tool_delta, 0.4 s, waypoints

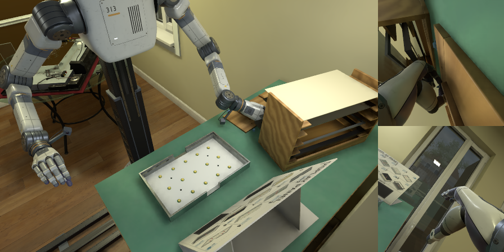R -399 591 418, 56 57 -60, 39 -82 -42, 96, tips 15 -12 123, 21 106 124, 4 106 125, -13 107 122, -28 104 102. L 322 749 874, 68 51 53, -61 0 79, 1, tips 18 -34 106, 18 -57 108, 6 -43 68, -10 -41 61, -21 -40 55. Base. Camera 763, -3 68 74, 100 5 0

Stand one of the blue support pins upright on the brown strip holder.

R500500500t500500500r500500500l500500500 L500500500500500500502t500502500i500498500m500500501r500501500l500501500 B500500500
